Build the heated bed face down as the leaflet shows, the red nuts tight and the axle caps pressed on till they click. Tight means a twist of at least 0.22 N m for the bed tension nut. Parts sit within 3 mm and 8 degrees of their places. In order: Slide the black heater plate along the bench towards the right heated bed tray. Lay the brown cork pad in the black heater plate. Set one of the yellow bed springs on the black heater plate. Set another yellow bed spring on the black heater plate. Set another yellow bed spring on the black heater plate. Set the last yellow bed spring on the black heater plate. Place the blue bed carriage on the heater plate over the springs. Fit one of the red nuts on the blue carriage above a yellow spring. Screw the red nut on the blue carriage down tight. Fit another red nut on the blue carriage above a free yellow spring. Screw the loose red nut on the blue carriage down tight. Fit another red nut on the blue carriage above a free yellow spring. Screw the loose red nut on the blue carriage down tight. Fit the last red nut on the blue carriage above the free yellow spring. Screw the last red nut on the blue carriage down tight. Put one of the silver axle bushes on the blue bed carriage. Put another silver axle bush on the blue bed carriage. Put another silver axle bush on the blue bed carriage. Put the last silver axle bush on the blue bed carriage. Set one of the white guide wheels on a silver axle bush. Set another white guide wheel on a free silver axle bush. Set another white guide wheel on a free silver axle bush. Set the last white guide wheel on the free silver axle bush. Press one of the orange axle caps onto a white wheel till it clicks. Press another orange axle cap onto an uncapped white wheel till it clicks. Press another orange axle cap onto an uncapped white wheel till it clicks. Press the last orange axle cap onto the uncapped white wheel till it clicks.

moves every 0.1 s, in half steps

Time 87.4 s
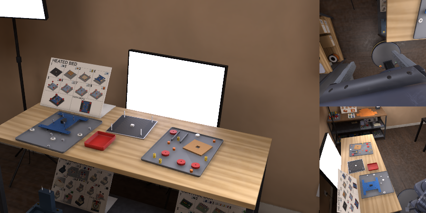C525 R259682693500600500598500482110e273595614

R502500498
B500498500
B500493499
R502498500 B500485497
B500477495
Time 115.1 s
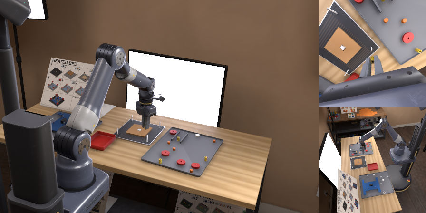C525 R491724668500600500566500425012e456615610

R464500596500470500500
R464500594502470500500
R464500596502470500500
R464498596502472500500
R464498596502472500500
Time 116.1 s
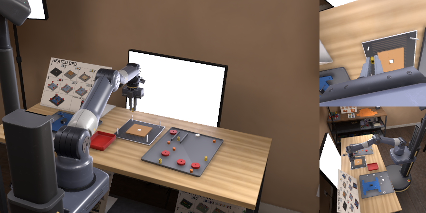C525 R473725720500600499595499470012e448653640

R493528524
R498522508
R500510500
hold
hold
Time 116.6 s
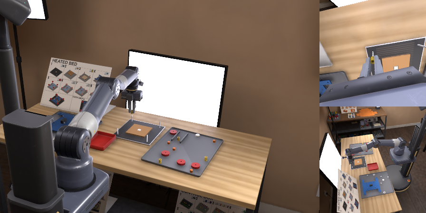C525 R472730723500600500596500473012e448662643

hold
hold
hold
R502498496
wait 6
R500500498
R500506498
R500510500
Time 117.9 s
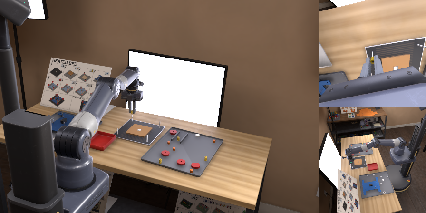C525 R472731723500600500596500473012e448662643

R500510500
R500508498
R500510496
R500510496
R500510498
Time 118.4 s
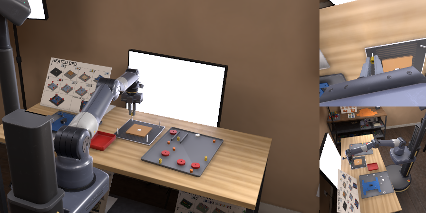C525 R472734723500600500596500473012e448663643

R500510498
R500510498
R500508498
R500508498
R500508498
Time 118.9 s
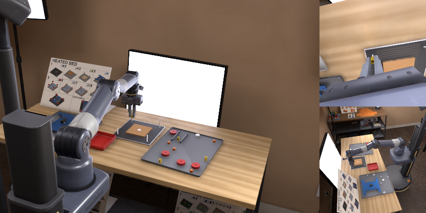C525 R472737723500600500596500473012e448665643

R500510498
R500510498
R500510496
R500510496
R500508498
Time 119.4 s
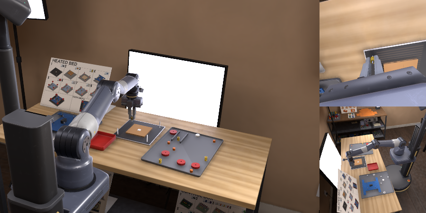C525 R472740723500600500596500473012e448666644

R500510498
R500510498
R500510498
hold
R500500498
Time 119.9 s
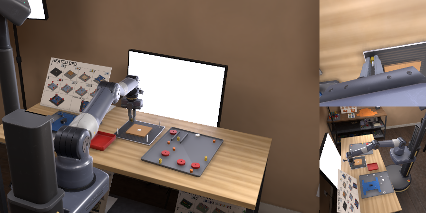C525 R472743723500600500596500473012e448668644

hold
hold
R500500498500500502515
R500500498500500502511
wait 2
R500490498
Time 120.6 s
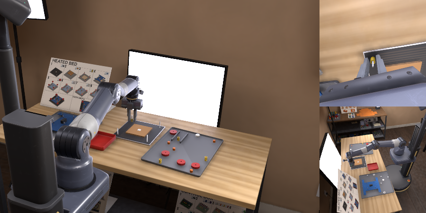C525 R472743723499600499596500473023e449669644

R500472498
R502448494
R507424482
R514420463500502500507
R524442435500504500500
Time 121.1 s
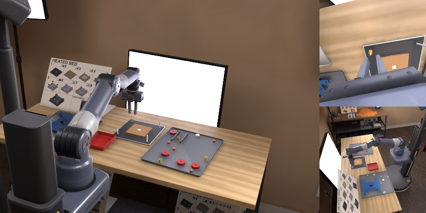C525 R473729720500600500596500472025e449655640

R533472414500506500500
R538488404500506500500
R538494398500506500500
R538498398500508500500
R538498398498508500500
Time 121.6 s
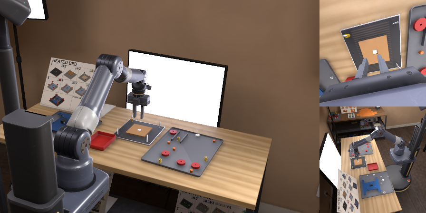C525 R483725694500600501594500466030e453629625

R538498398498506500500
R538498398500506500500
R538498400500506500500
R540498400498508500500
R540498400498508500500
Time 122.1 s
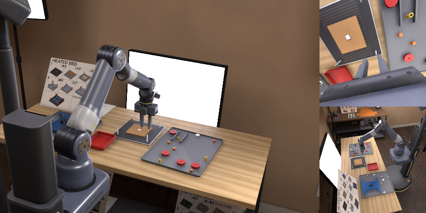C525 R493725667500600500592500460030e457616610

R538500400500506500500
R538500398500506500500
R538498400498506500500
R538498400498506500500
R538500400500506500500
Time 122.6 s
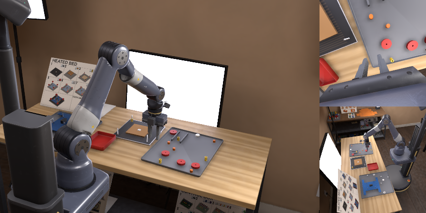C525 R504725640499600500589501455030e461609596

R538506402500508500500
R533516414
R522536439498504500500
R512548467
R505544486
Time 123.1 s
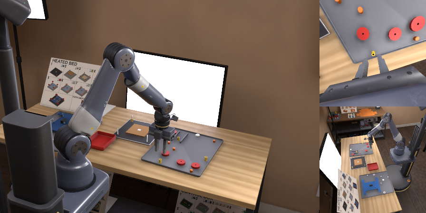C525 R511732621499600500587501451030e467609589

R500528496500500498500
hold
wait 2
R500500500
hold
hold
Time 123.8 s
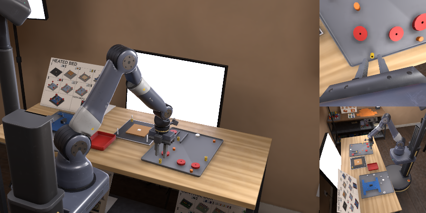C525 R511736620500600500587500451030e469611590

hold
hold
hold
hold
R498500500
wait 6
R498518500
R498536500
R498536500
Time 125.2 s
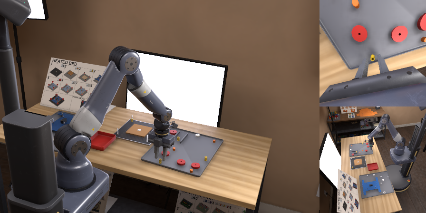C525 R511741620500600500587500451030e471613592

R498526500
R500514500
R500506500
hold
hold
R500500498500500500471
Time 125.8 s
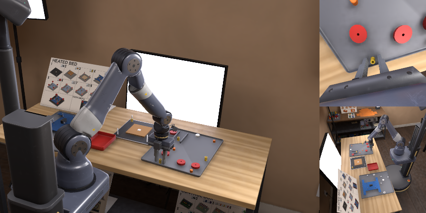C525 R511744621500600500587500451030e473615594

hold
hold
hold
hold
hold
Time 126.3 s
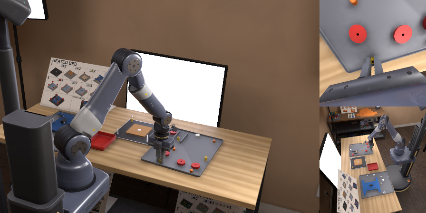C525 R511744621500600500587500451011e473615594

R498486500
R498466500
R498442502
R500418508
R500418532
